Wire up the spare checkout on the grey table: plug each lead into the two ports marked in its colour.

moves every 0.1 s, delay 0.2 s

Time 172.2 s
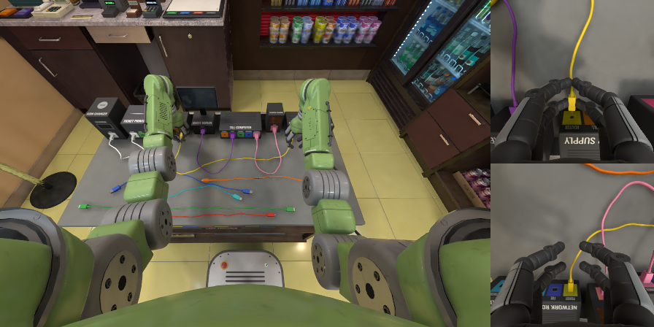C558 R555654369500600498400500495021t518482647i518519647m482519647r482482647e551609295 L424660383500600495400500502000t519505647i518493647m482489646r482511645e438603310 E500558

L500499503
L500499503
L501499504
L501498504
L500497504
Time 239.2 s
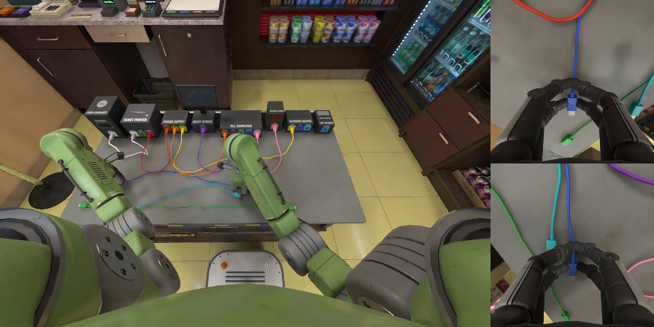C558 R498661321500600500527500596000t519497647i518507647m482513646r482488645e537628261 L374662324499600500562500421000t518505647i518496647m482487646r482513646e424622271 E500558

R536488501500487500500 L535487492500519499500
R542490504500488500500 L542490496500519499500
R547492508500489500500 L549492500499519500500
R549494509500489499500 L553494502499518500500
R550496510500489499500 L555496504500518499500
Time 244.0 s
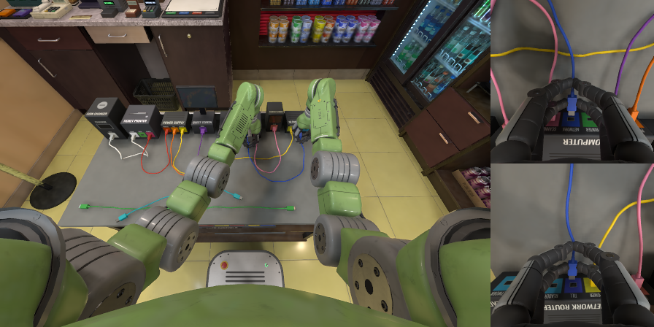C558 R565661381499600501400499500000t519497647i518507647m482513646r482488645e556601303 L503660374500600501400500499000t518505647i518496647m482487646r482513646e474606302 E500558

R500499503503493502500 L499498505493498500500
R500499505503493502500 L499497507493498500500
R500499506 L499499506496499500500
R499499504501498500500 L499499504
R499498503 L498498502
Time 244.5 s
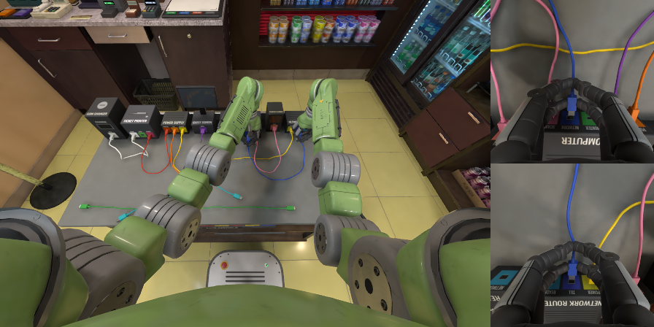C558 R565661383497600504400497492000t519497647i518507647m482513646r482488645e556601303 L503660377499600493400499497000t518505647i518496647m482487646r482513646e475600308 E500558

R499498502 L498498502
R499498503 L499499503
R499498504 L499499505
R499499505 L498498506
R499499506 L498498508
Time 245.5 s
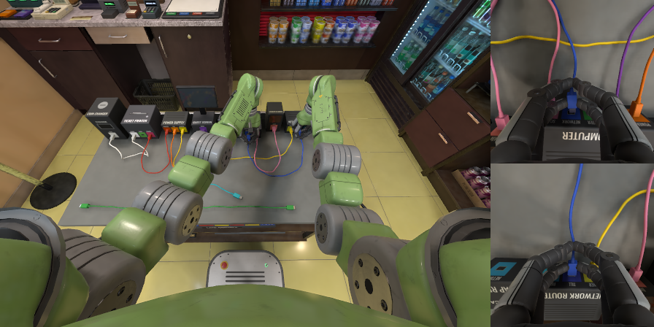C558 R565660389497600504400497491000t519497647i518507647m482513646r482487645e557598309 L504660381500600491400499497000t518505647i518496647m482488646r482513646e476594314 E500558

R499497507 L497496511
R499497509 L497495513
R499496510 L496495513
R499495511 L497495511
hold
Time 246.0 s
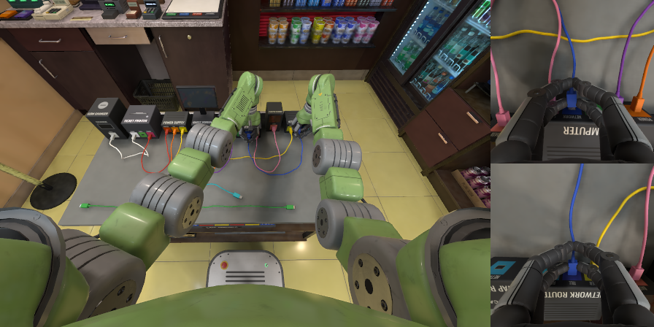C558 R565660390497600503400497491000t519497646i518507647m482513646r482488645e557597312 L503660384500600491400499497000t519504647i518496647m482487646r482513646e477591317 E500558

hold
hold
L496495509
hold
L495495510
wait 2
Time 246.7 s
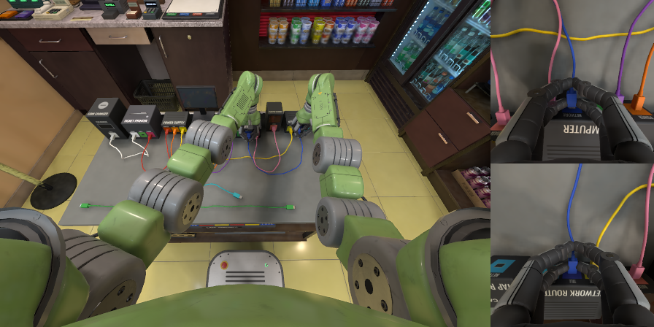C558 R564660391497600503400497491000t519498646i518507647m482513646r482487645e557596313 L503660384500600491400500498000t519504647i518495647m482487646r482512646e477589319 E500558

hold
hold
L496496506501499500500t500472481i500540470m500539475r500462475
L497497503t500487491i500521486m500523488r500477488
L498498500t500506498i500497497m500503498r500497498
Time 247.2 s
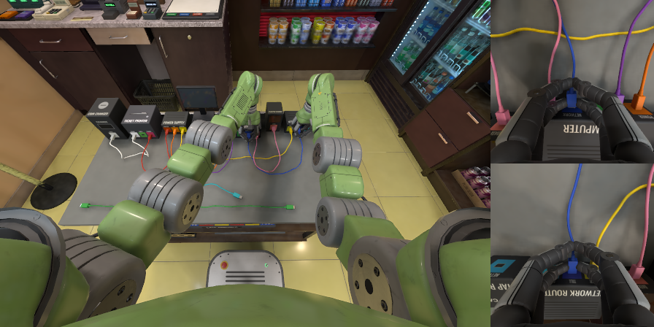C558 R564660391497600503400497491000t519498646i518507647m482513646r482487645e557596313 L503660385500600491400500498000t519505647i518495647m482487646r482512646e477589319 E500558

L499499498t499513500i500487500m500496501r500505501
L499499497t499514501i500485501m500495501r500505501
L499499497t500509501i500485501r500505500
L499500494t500502500i500495500m500496500r500502500
L499502490500501500500
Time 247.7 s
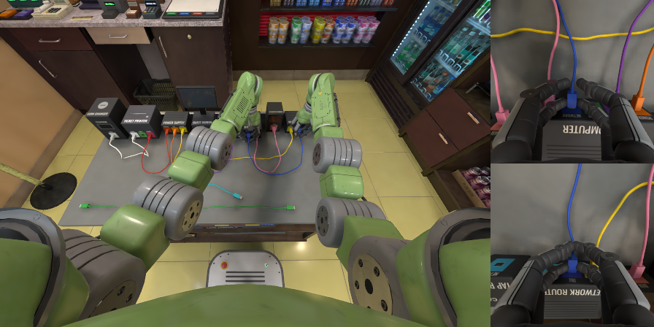C558 R565660391497600503400497491000t519498646i518507647m482513645r482487645e557596312 L503660383500600492400500497014t518516646i518486646m482484647r482516647e476592316 E500558

L498502486i500502500
L498502485
L498502488499501500500
L498501493m500499500
Lm500501500
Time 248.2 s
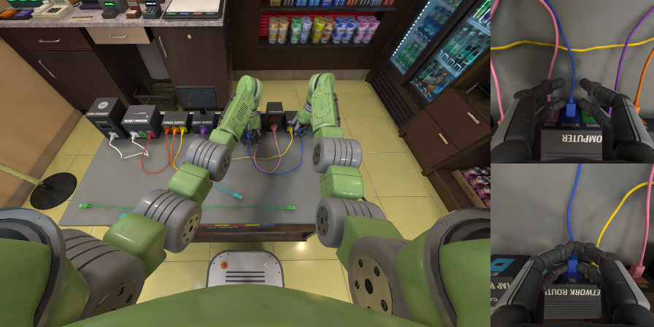C558 R565660391497600503400497491000t519498646i518507647m482513645r482487645e557596312 L503660378500600493400500498020t518518646i518482646m482482646r482518647e475599310 E500558

hold
L499500500
Lm500501500
hold
hold
L499501501
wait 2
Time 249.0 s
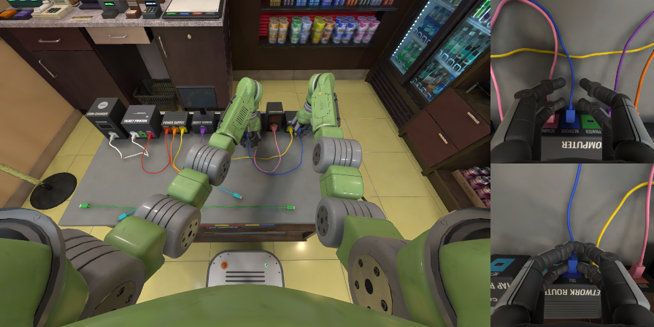C558 R565660391497600503400497491000t519498646i518507647m482513645r482487645e557596312 L503660376500600492400500499020t518518646i518482646m482482646r482518647e475600309 E500558

hold
Lt500495500i500504500m500504500r500495500
hold
Lt500495500i500504500m500505500r500495500
Lt500495500i500504500m500505500r500495500
Lt500495500i500504500m500505500r500495500
Lt500495500i500504500m500505500r500495500
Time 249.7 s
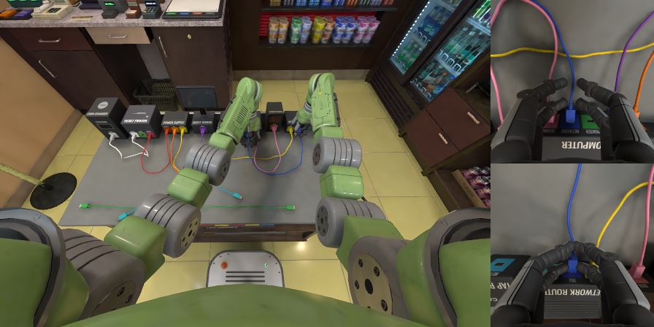C558 R565660391497600503400497491000t519498646i518507647m482513645r482487645e557596312 L503660376500600492400500499012t518513646i518486646m482486646r482514647e475600309 E500558

Lt500495500i500504500m500505500r500495500
Lt500495500i500504500m500500499r500495500
Lt500495500i500504500m500499499r500499499
Lt500495500i500505500r500500499
L499500501t500495500i500505500
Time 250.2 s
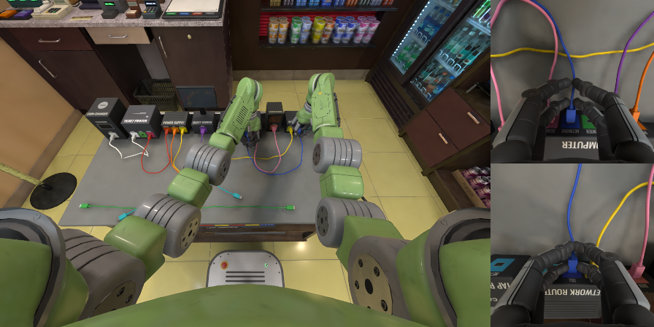C558 R565660391497600503400497491000t519498646i518507647m482513645r482487645e557596312 L503660376500600492400500499000t518506647i518491646m482489647r482508647e475600309 E500558

L499499503i500507499
L499498504i500508499
L499498504t500496498i500505498r500499500
L498498505t500488494i500516492m500512495r500488495
L498498506t500477487i500531481m500527486r500473485
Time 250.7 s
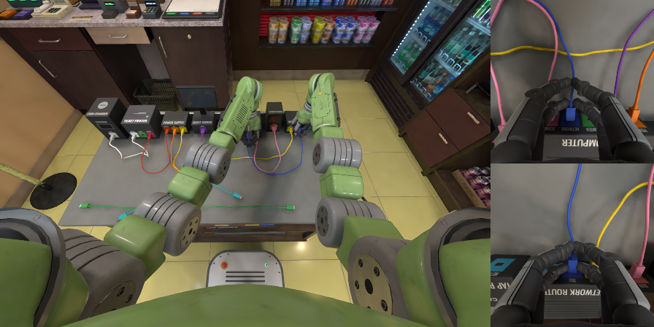C558 R565660391497600503400497491000t519498646i518507647m482513645r482487645e557596312 L503660377500600492400500499000t518504648i518492649m482488646r482509647e475599310 E500558

L498498507t500483491i500524487m500520491r500480490
L498497508t500475484i500535477m500531482r500469481
L498496508t500467476i500545464m500540471r500460469
L498496510
L498496510t500468477
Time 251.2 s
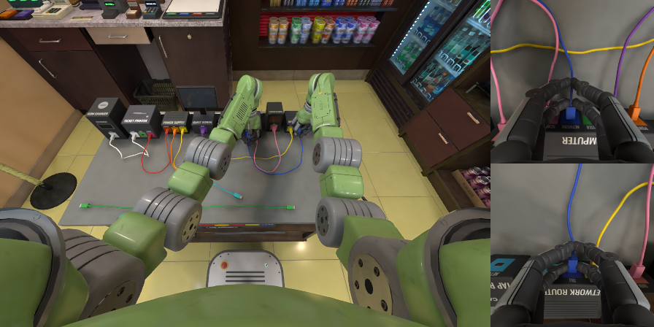C558 R565660391497600503400497491000t519498646i518507647m482513645r482487645e557596313 L503660378500600491400500499000t518502647i518492648m482490646r482507646e475597312 E500558

hold
hold
hold
R499497501 L498497504
R499498496 L498500499
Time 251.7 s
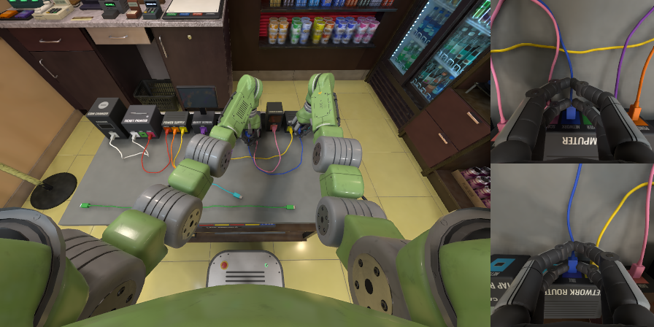C558 R565660391497600504400497491000t519498646i518507647m482513646r482487645e557596313 L503660379500600490400500499000t518501647i518492648m482491645r482507646e476596314 E500558

R499499495 L499500498t500469477i500545465m500538472r500461470
L498500499t500472481i500540471m500533478r500465475
Lt500472480i500541470m500534477r500464474
Lt500471480i500542469m500535476r500463473
Lt500470479i500543467m500536475r500462472
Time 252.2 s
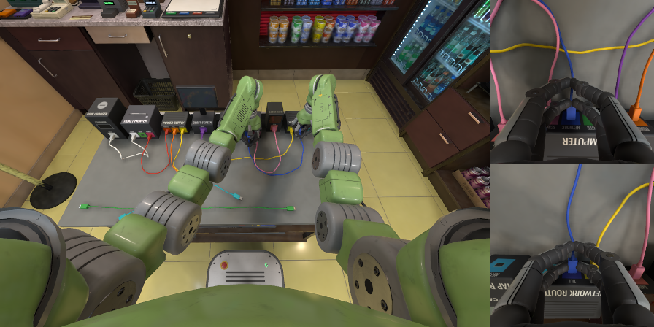C558 R565660389497600505400498491000t519498646i518507647m482513645r482487645e557598309 L503660376500600492400500499000t518501647i518492648m482492645r482507646e475599309 E500558

Lt500470478i500544466m500537474r500461471
Lt500469478i500545465m500538473r500461470
Lt500470479i500543467m500536475r500462472
Lt500474483i500539473m500532480r500466477
Lt500477486i500534478m500527484r500471482
Lt500481489i500529483m500521489r500477487
Lt500483491i500526486m500518491r500480489
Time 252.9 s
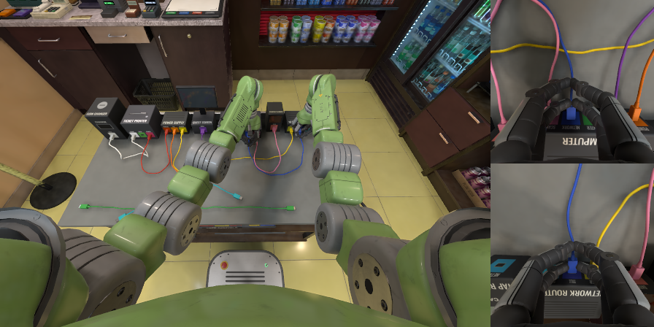C558 R565660389497600505400498491000t519498646i518507647m482513646r482487645e557598308 L503660377500600492400500499000t518502647i518492648m482491645r482507646e475599309 E500558

Lt500482490i500527485m500520490r500478488
Li500528484m500521489r500477487
Lt500480489i500529483m500522488r500476486
Lt500480488i500530482m500523487r500474485
Lt500479487i500532480m500524486r500473484
Lt500478487i500533480m500525486r500472484
Lt500477486i500534479m500526485r500471482
Lt500477485i500535477m500527484r500470481
Lt500476484i500536476m500528483r500469480
Lt500475484i500537475m500529482r500468479
Lt501475483i500538474m500530481r500467478
Lt501474483i500539473m500531480r500466477
Lt500473482i500540472m500532479r500465476
Lt500473481i500541471m500533478r500465475
Lt500472481i500541470m500534477r500464474
Lt500471480i500542468m500535476r500463473
Lt500471479i500543467m500536475r500462472
Lt500472481i500541470m500534478r500464475
Lt500476485i500537476m500529483r500469480
Lt500480488i500532481m500524487r500474485
Lt500484491i500526486m500518491r500480489
hold
Lt500483490i500527485m500519490r500478488
Lt500481490i500528484m500521490r500477487
Lt500481489i500529483m500522489r500476486
Lt500480488i500530482m500523488r500475485
Lt500479488i500531481m500524487r500473484
Lt500478487i500532480m500525486r500472483
Lt500477486i500533479m500526485r500471482
Li500534478m500527484
Lt500476485i500535477m500528483r500469480
Lt500475484i500536475m500529482r500468479
Li500537474m500530481r500467478
Lt500474483i500538474m500531481
Lt501473482i500539472m500532479r500466476
Lt501472481i500540471m500533478r500465475
Li500541470m500534477r500464474
Lt500475485i500536476m500529483r500469480
Lt500479488i500531481m500523487r500474485
Lt500483491i500525486m500518491r500480489
Lt500487493i500521489m500513494r500484492
Lt500486492i500522488m500515493r500483491
Lt500485492i500524488m500516493r500481491
Lt500484492i500525487m500518492r500480490
Lt500483491i500526486m500519491r500479489
Lt500482490i500527485m500520490r500478488
Lt500481489i500528484m500521489r500476487
Lt500480489i500530483m500522488r500475486
Lt500480488i500531482m500523487r500474485
Lt500479488i500532481m500524487r500473484
Lt500478487i500533480m500525486r500472483
Lt500478486i500534479m500526485r500471482
Lt500477485i500535477m500527484r500470481
Lt500476485i500536476m500528483r500469480
Lt500476484i500537475m500529482r500468479
Lt500475484i500538474m500530481r500468478
Lt500474483i500539473m500531480r500467477
Lt500476485i500536476m500529483r500469480
Lt500480488i500531481m500523487r500475485
Lt500484492i500525487m500517492r500480490
Lt500489495i500519491m500511496r500487494
Lt500490495i500517492m500510496r500488494
Lt500488494i500519491m500511495r500486493
Lt500487493i500520490m500513494r500485492
Lt500486493i500521489m500514494r500484492
Lt500485492i500523488m500515493r500482491
Li500524487m500516492r500481490
Lt500484491i500525486m500518491r500480489
Lt500483491i500526486m500519491r500479489
Lt500482490i500527485m500520490r500478488
Lt500481489i500529484m500521489r500477487
Li500530483m500522488r500476486
Lt500480488i500531482m500523488r500474485
Lt500479488i500532481m500524487r500473485
Lt500478487i500533480m500525486r500472484
Lt500478487i500534479m500526485r500472483
Lt500481489i500530483m500522489r500476486
Lt500485492i500524487m500516492r500482490
Lt500490495i500518492m500510496r500488494
Lt500493496i500513494m500506498r500492496
Lt500491496i500515494m500507498r500491496
Li500516492m500509496r500489495
Lt500489495i500517492m500510496r500488495
Lt500488494i500519491m500512495r500486494
Lt500487493i500520490m500513494r500485493
Lt500486493i500521489m500514494r500484492
Lt500486492i500523488m500515493r500483491
Lt500485492i500524487m500516492r500482490
Li500523488r500482491
Lt500490495i500517492m500510496r500488495
Lt500493497i500513494m500506498r500493497
Lr500492497
Lt500491496i500515493m500507497r500491496
Lt500490495i500516492m500509496r500489495
Lt500489495i500518492m500510496r500488495
Lt500488494i500519491m500511495r500486494
Lt500487494i500520491m500513495r500485493
Lt500487493i500521489m500514494r500484492
Lt500486492i500523488m500515493r500483491
Lt500485492i500524488m500516492r500482491
Li500524487m500517492r500481490
Lt501490495i500518492m500510496r500488495
Lt501493497i500513494m500506498r500492497
hold
Lt500491496i500515493m500508497r500490496
Lt500490495i500517493m500509496r500489495
Lt500489495i500518492m500510496r500488494
Lt500488494i500519491m500512495r500486493
Li500520490m500513494r500485493
Lt500487493i500522489m500514494r500484492
Lt500486492i500523488m500515493r500483491
Lt500485492i500524488m500516493r500482491
Lt500487493i500522489m500514494r500484492
Lt500492496i500515493m500507497r500491496
Lt500493497i500513494m500506498r500492497
hold
Lt500491496i500515493m500508497r500491496
Lt500490495i500516493m500509496r500489495
Lt500489495i500518492m500510496r500488495
Lt500488494i500519491m500512495r500487494
Li500520491m500513495r500485493
Lt500487493i500522489m500514494r500484492
Lt500486492i500523488m500515493r500483491
hold
Lt500490495i500518492m500510496r500488495
Lt500493497i500513494m500506498r500492497
hold
Lt500492496i500515494m500507497r500491496
Lt500490495i500516493m500508496r500489495
L499499498i500517492m500510496r500488494
Lt500489494i500519491m500511495r500487493
L499499499m500512495r500487494
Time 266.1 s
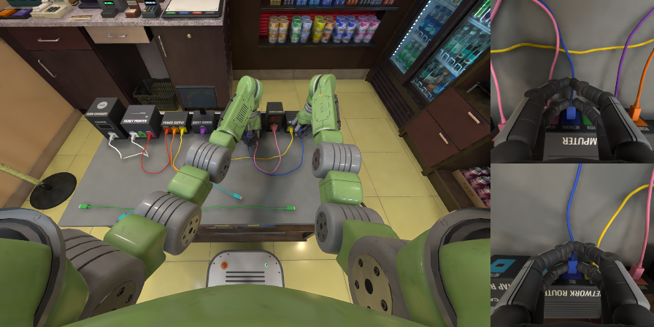C558 R565660389497600505400498491000t519498646i518507647m482513646r482487645e557598308 L503660377500600492400500499000t518502647i518491648m482491645r482508646e475599309 E500558

Lt500492497i500514494m500506498r500493497
hold
R499498499t499527481i500461471m500463476r500537477 Lt500495497i500512495m500505498r500494497
R499498501t499511492i500479487m500478489r500522490 Lt500503499i500503497m500499500r500501499
R499498502t499491499i500502498m500498499r500502499 Lt500513499i500494498m500493501r500508500
R499498501t500484500i500512500m500506501r500495501 Lt500515500i500490499m500491501r500510501
R499497499t500484501i500515501m500506501r500494501 L499499500t500512500m500491501r500511501
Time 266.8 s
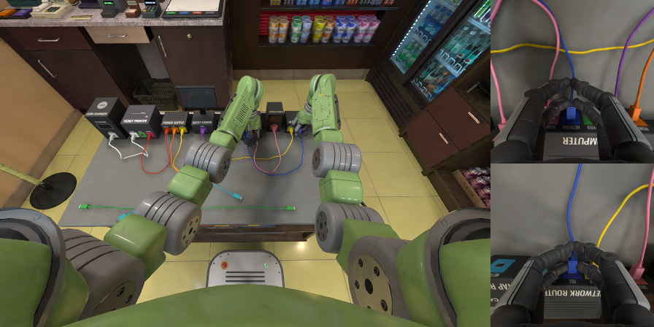C558 R565660389497600504400497491000t519497646i518507647m482513646r482487645e557598309 L503660377500600492400500499000t518503647i518491648m482491645r482508646e475599309 E500558

R499497498t500491502m500506501r500495501 L499498500r500506500
R500495496i500505500m500502500r500497500 L499495498i500498500m500498500r500502500
R500493494t500501500i500500501r500499500 L499492496
R500489487500502500500i500499500m500499500r500501500 L499489490501500500500
R499484478499504500500i500499500 L499485481503500500500
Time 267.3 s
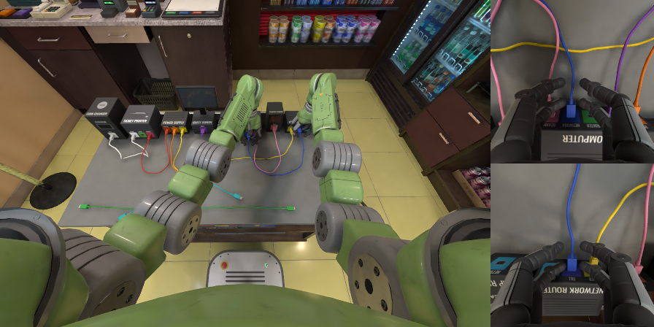C558 R565659389497600505400498491023t518480647i518520646m482519647r482481647e557597308 L503659377500600492400500499021t518518647i518482647m482482646r482519646e476598309 E500558

R498484467498508499500 L499487475504500500500
R497487456497513499500 L499492474504500500500
R496493450496516499500 L499497480503500500500
R496500449496517499500
R497504456496515499500 L499500498
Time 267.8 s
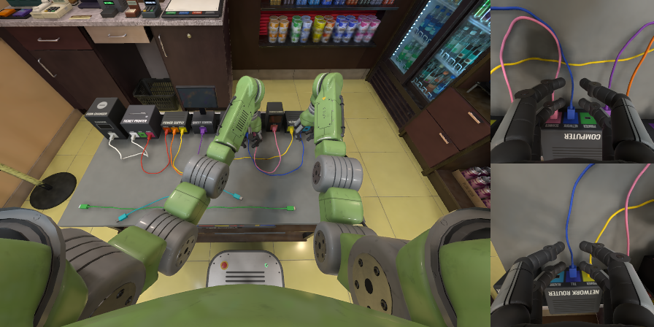C558 R565653376498600504400498502021t518482647i518519647m482519647r482482647e556601298 L503654368500600497400500499021t518518647i518482647m482481646r482519647e474605299 E500558

R498505468496512500500
R498503481497507500500
R498501491498503500500
R499500496
hold
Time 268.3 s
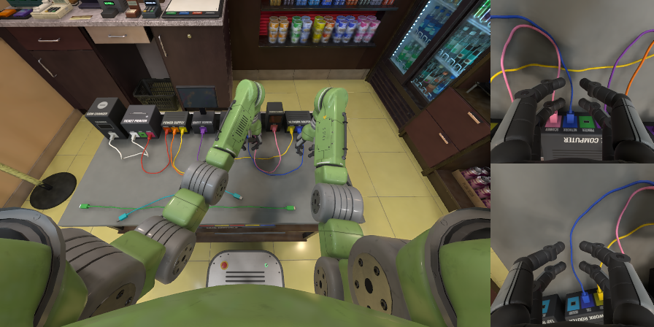C558 R564653357499600499403500525021t518482647i518519647m482519647r482482647e554607283 L503654367500600498400500499021t518518647i518482647m482481646r482519647e473606298 E500558

hold
hold
hold
L500499498
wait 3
B499503500
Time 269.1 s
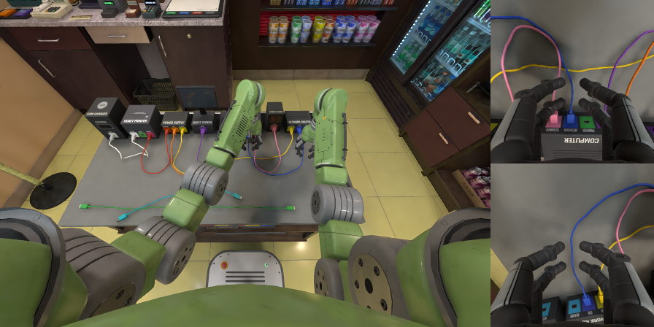C558 R564654357499600498403500525021t518482647i518519647m482519647r482482647e554607283 L503654366500600498400500499021t518518647i518482647m482481646r482519647e473606297 E500558

B496513500
B491528500
B487542500
B484552500
B482558500
B482559500
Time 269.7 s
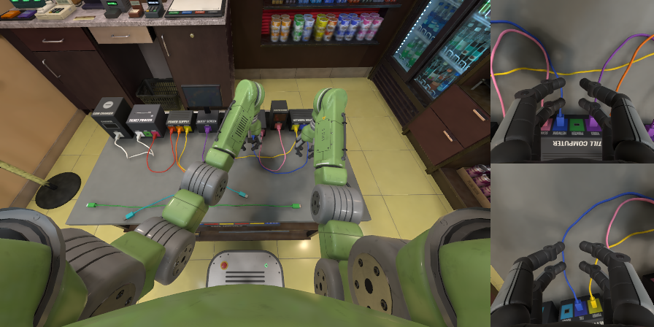C558 R562654356499600498403499525021t518482647i518519647m482519647r482482647e551607281 L502654366499600498400499499021t518518647i518482647m482481646r482519647e470606296 E500558

B483555500
B486546500
B489535500
B493521500
hold
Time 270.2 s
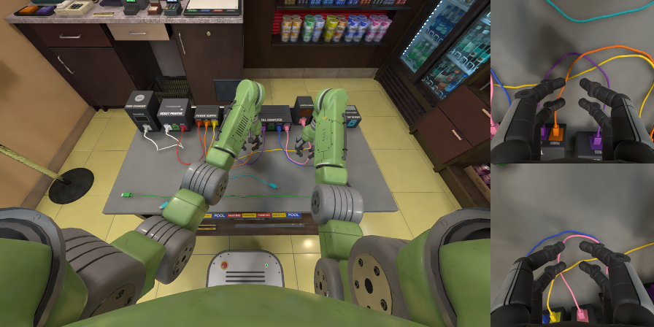C558 R564653357500600498403500525021t518482647i518519647m482519647r482482647e556607283 L504654367500600498400500499021t518518647i518482647m482481646r482519647e475606298 E500558

hold
hold
hold
hold
hold
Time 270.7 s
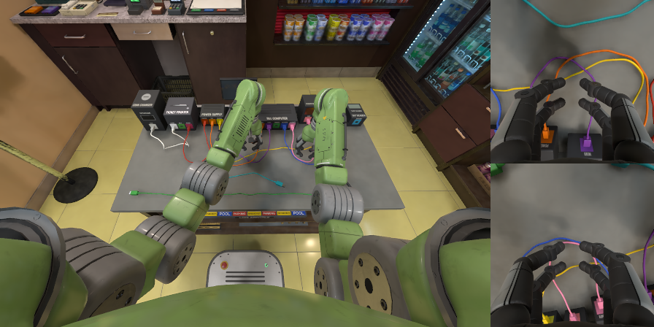C558 R564654357499600498403500525021t518482647i518519647m482519647r482482647e553607283 L503654366500600498400500499021t518518647i518482647m482481646r482519647e473606298 E500558

hold
hold
hold
R498499497500503500500t500498500i500501500m500501500r500498500 L500499505
R494499495500507500500 L499498511
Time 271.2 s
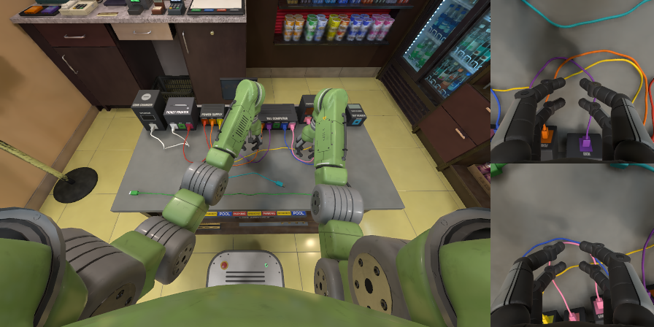C558 R564654357500600498403500525021t518482647i518519647m482519647r482482647e554607283 L504654366500600498400500499021t518518647i518482647m482481646r482519647e474606298 E500558

R489498492500512500500 L498497519
R487498489500516500500m500501500 L498498524
R486498488500519500500 L499499522
R486498488500519500500 L499500515
R485498488500519500500 L499500507
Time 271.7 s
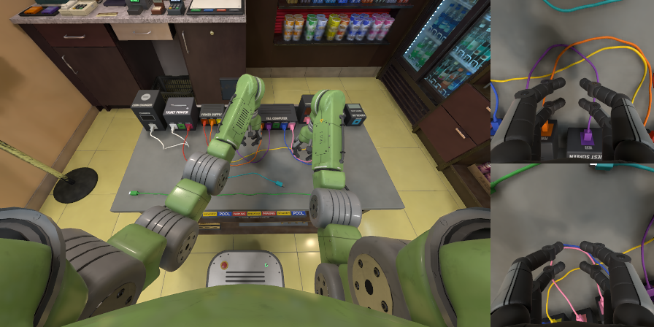C558 R560653354499600498408500540024t518480647i518520647m482519647r482480647e553608280 L503654374500600498400500499021t518518647i518482647m482481646r482519647e475602304 E500558

R486498488500519500500
R486498488499519500500
R485498488499519501500
R486499489500519501500
R486500489500519500500
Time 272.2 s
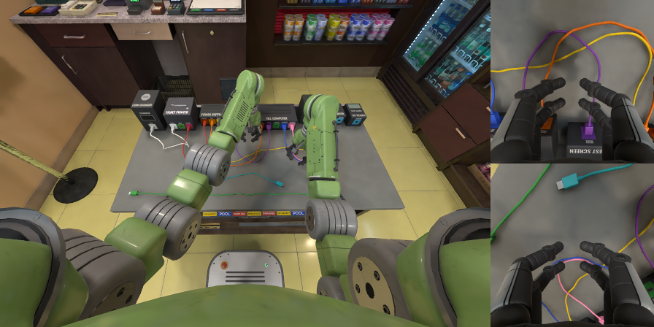C558 R553653348499600499427500569024t518480647i518520647m482520647r482480647e550612275 L503654378500600498400500499021t518518647i518482647m482481646r482519647e475599307 E500558

R487500489499519500500
R486500489500520500500
R487500489500519500500
R487501489500519500500
R487501489500519501500
